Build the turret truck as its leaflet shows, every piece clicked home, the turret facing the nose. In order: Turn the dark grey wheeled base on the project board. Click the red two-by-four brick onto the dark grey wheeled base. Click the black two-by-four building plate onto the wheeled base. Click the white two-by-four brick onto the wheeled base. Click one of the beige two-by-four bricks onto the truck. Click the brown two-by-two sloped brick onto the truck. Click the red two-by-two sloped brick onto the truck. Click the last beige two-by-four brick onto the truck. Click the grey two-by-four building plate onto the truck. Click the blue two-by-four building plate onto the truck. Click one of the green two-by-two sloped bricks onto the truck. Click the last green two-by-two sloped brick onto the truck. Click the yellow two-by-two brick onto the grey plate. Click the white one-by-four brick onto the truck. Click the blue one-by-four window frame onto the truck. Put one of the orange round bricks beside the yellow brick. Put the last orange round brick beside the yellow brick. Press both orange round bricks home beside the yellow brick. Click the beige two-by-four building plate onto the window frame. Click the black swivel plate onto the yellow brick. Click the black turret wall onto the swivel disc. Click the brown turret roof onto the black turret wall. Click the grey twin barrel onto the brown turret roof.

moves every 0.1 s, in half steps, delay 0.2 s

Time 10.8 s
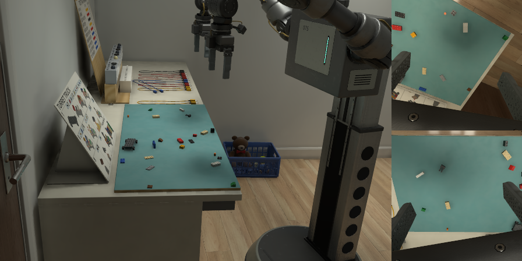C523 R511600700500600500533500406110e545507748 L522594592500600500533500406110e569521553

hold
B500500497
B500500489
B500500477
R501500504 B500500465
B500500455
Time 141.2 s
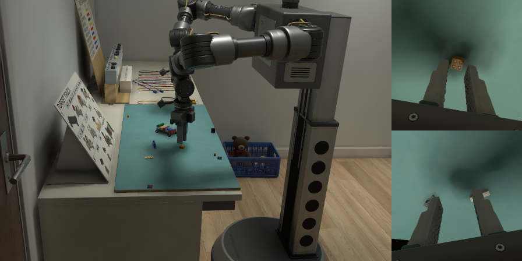C523 R489661720500600500456500590038e497559774 L493668620500600500544500590022e504572567

R506522518500490500500e512528521 L500500500
R503510507e504514509
hold
hold
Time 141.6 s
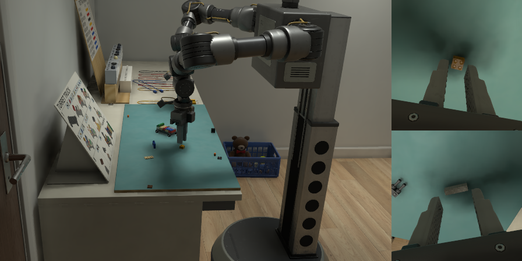C523 R493667731500600500440500580038e502565782 L493668620500600500544500590022e504572567

L502508500
L502518500500502500500
L502522500
L502520500
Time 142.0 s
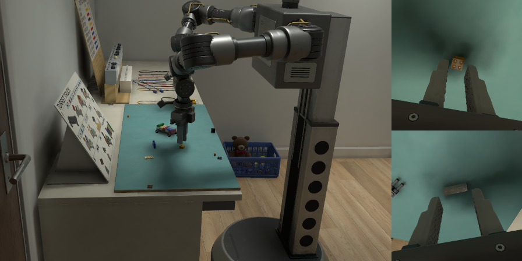C523 R493668732500600500440500580038e502566782 L494668620500600500544500590022e504572567

L502516500
L502512500
hold
hold
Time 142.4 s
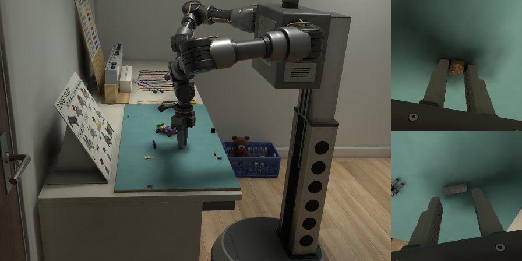C523 R493668732500600500440500580038e502566782 L494673620500600500544500590022e504575568

L498500500500500500478
hold
hold
hold
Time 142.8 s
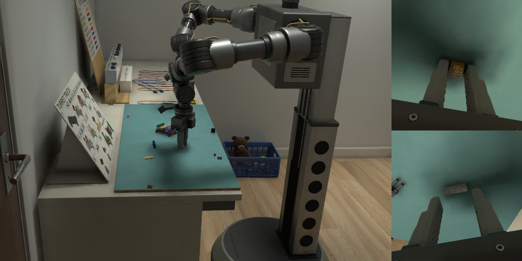C523 R493668732500600500440500580038e502566782 L494674620500600500544500590022e504576568

hold
hold
L499488506
L495474515500502500500
L486458536500506500500
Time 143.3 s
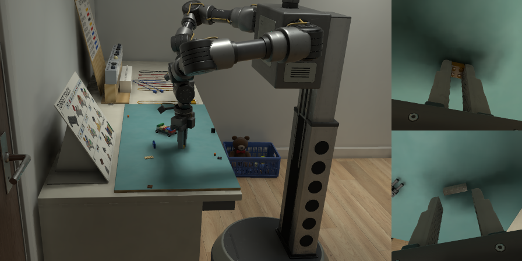C523 R493668732500600500440500580038e502566782 L494674620500600500544500590015e504576568

L477450556500510500500
L469458577500514500500
L464476588500516500500
L465490586500516500500
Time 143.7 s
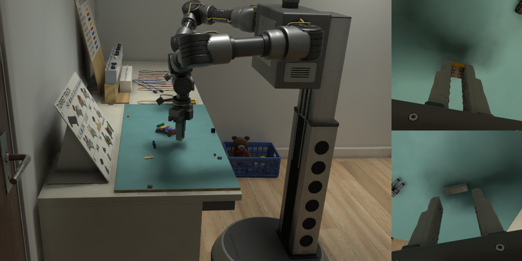C523 R493668731500600500440500580038e502566782 L491666627500600500548500588015e502571574

L468498579500514500500
L474504562500512502500
L482510547502508502500
L488514528502506502500
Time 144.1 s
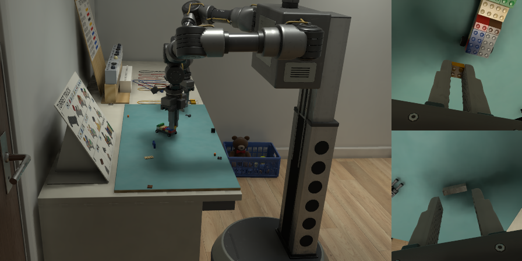C523 R493668732500600500440500580038e502566782 L485663643501600500557500582015e499569592

L493514513
L497508503
hold
L502500500
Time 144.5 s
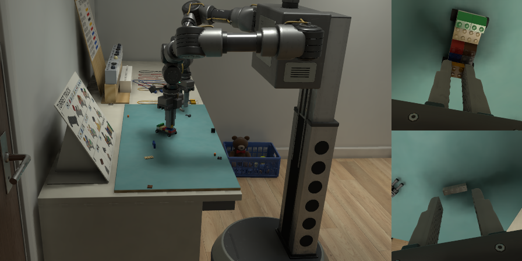C523 R493668732500600500440500580038e502566782 L481665652500600500561500579015e499571600

hold
hold
L500502498
hold
L502504500
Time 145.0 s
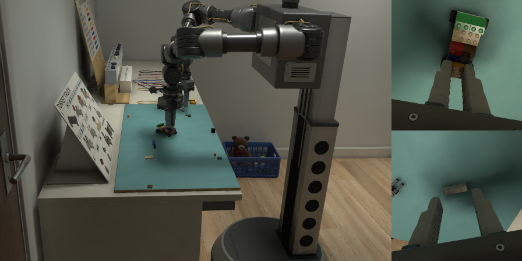C523 R493668732500600500440500580038e502566782 L481665652499600500561500579015e499571600

L505504505
L505506505
L503508503
L502510500
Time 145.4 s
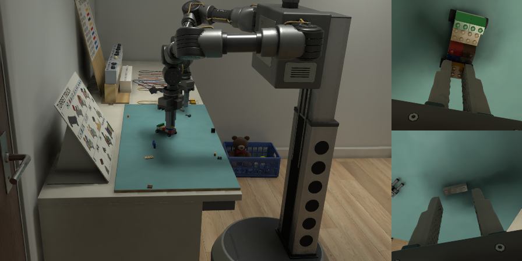C523 R493668732500600500440500580038e502566782 L481666653499600500561500579015e499571600

L502510500500500498500
hold
hold
L500502500
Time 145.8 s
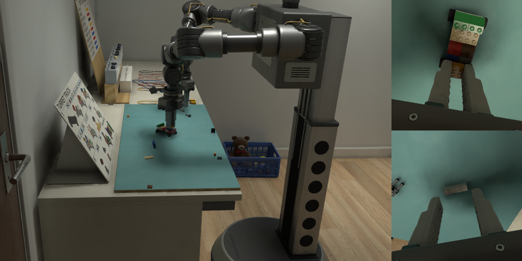C523 R493668732500600500440500580038e502566782 L481666653500600500561500579015e499572600

L500498500
L500496500
hold
hold
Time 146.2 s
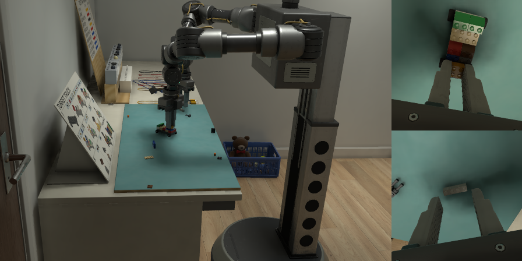C523 R493668732500600500440500580038e502566782 L481666653500600500561500579015e499571600

hold
L497500497
L497502495
L500504500
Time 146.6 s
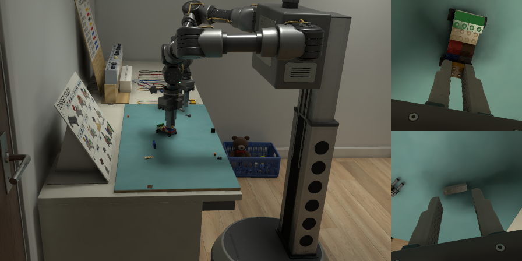C523 R493668732500600500440500580038e502566782 L481665653500600500561500579015e499571600

L505506505e501498506
L505506505
L503508503
hold
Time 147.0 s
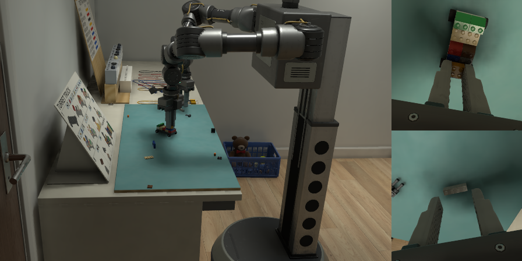C523 R493668731500600500440500580038e502566782 L481666653500600500561500579015e499571601

L500508500
hold
hold
L500512500
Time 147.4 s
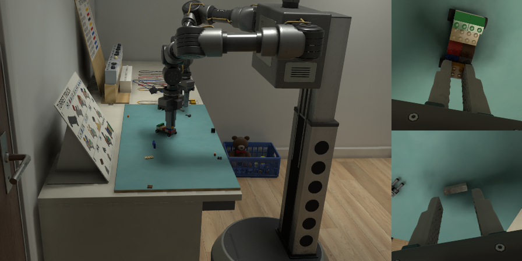C523 R493668732500600500440500580038e502566782 L481666653500600500561500579015e499571601

L500518500
hold
hold
hold
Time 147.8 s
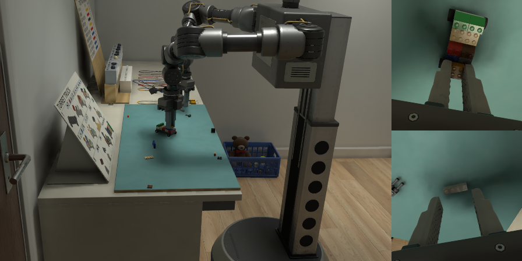C523 R493668732500600500440500580038e502566782 L481666653500600500561500579015e499571601

L500508500
R498500500500498500500 L500502500
L500500500
L500500498500500500510
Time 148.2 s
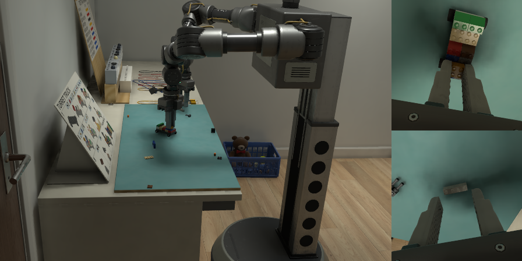C523 R493668732500600500440500580038e502566782 L481666653500600500561500579015e499571601

L502500498500500500507
hold
hold
R500502500 L500496500
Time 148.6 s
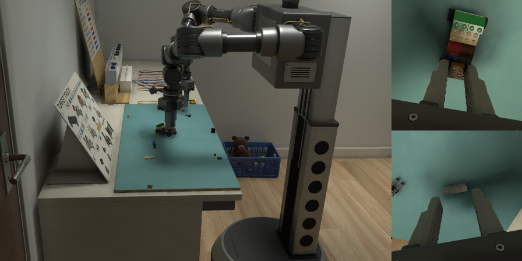C523 R493668732500600500439500579038e502566782 L481666653500600500561500579025e499571601

R502510500 L498486498500498500500
R502518500 L498472491500496500516
R502522500500502500500 L494466470500490500500
R500520498 L490466445500482500500
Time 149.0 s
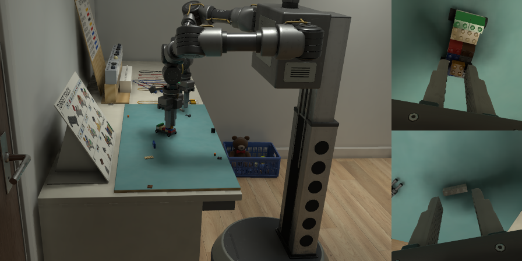C523 R493669732500600500439500579038e502566782 L481664653500600500560500580022e499570601

R500516498 L485480417500470500500e503468429
R500510498 L483492400500460500500e508474418
L481500391500454500500e513492411
R502502500500500500462 L481500389500450498500e518502408
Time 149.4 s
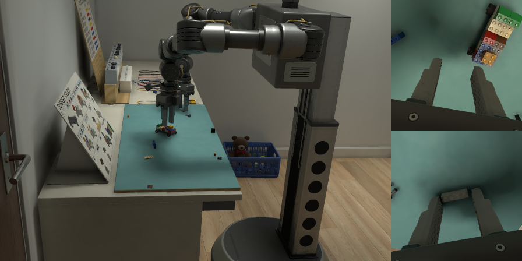C523 R493673732500600500440500580038e502569782 L479659642499600500550500587038e499565590

L480500387500448498500e522498411
L480500387500448500500e527502416
L482500396500454500500e526500426
L484502404500462500500e526504436
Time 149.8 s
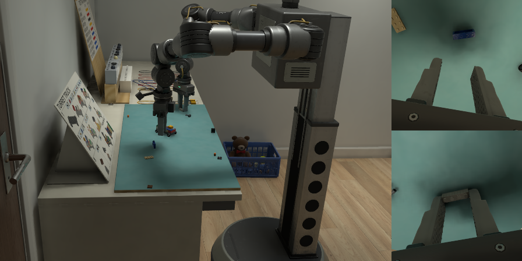C523 R493674732500600500440500580031e502570782 L474659616500600500511500599038e502563571

L486510421498470500500
R500502500 L490522441498476500500
L493522466500486500500
L496516481500492500500
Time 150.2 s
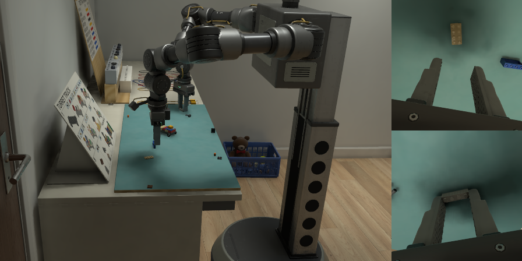C523 R493674732500600500440500580031e502570782 L471660598500600500486500599038e508565557

L500508492
hold
L500500500
hold
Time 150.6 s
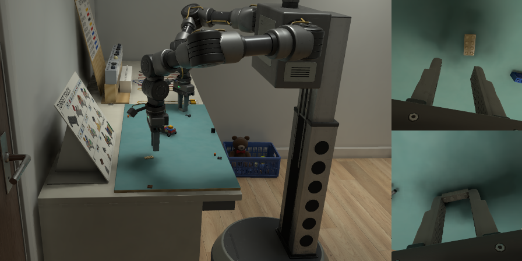C523 R493674731500600500440500580031e502570781 L470663593500600500479500598038e509567555

R500498500
R498488498
R498476491500504500500
R495456474500512500500
R490440453500522500500
R482440431500532498500
